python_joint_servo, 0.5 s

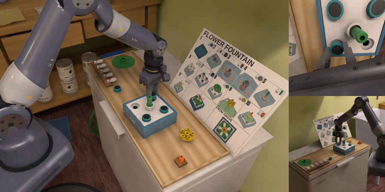R joints 22 48 80 0 52 78, 522 -187 96, 0 0 -100, -99 17 0, 33. Torso joints 508. Base. Camera -121 -560 746, 63 40 -67, 54 -84 0
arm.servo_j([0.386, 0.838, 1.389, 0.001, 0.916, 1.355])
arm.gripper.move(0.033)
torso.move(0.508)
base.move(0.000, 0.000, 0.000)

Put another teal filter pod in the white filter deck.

arm.servo_j([0.383, 0.858, 1.387, 0.001, 0.897, 1.357])
arm.gripper.move(0.028)
